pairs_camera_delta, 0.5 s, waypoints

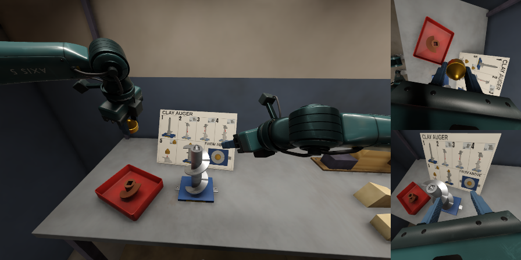R 125 38 405, -31 19 93, 92 -19 35, 68. L -208 -14 420, -19 58 79, 25 -75 62, 40. Base. Camera 1410, 0 -87 -50

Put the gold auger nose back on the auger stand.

R: position x=+127 y=-10 z=+2 rotation rx=-0.2 ry=+4.2 rz=+2.3 | L: position x=+128 y=+8 z=+9 rotation rx=-11.8 ry=-4.2 rz=-12.6 grip=-11 | base forward=+0 left=+0 turn_left=+0.0
